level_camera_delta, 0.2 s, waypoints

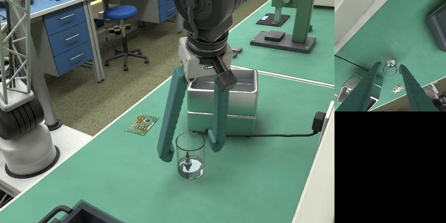R 28 480 583, -8 94 32, -97 0 -23, 96. Camera 566, -3 55 84, 100 6 0

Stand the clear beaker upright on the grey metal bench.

R501447494500500500500
